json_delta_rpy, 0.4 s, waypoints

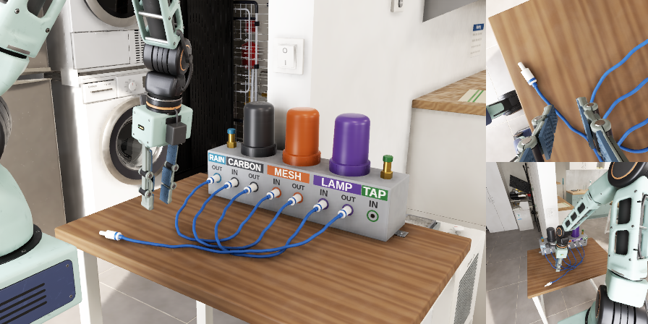R 419 83 857, 4 19 -98, 99 -13 1, 32. Base. Camera -244 -599 1209, 78 56 -29, 58 -81 0

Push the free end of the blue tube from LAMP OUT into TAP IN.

{"arm": {"position": {"x": -52.2, "y": 67.6, "z": -21.7}, "rotation": {"roll": 0.1, "pitch": 0.1, "yaw": 19.9}}, "base": {"forward": -0.2, "left": 0.0, "turn_left": 0.0}}
